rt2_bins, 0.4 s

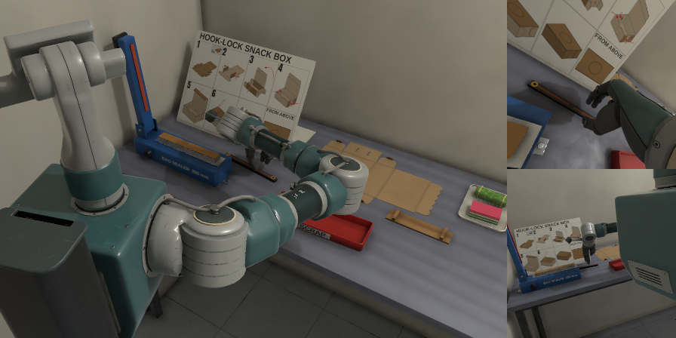R 632 -97 43, 4 -2 -100, 90 -43 4, 26, tips 15 27 124, 24 67 125, 6 68 125, -10 40 66, -21 39 60. Camera -384 -351 860, 75 20 -63, 25 -97 -1

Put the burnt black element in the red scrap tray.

0 142 153 114 128 128 128 186 128 128 128 128 128 128 128 128 128 128 128 128 128 128 128
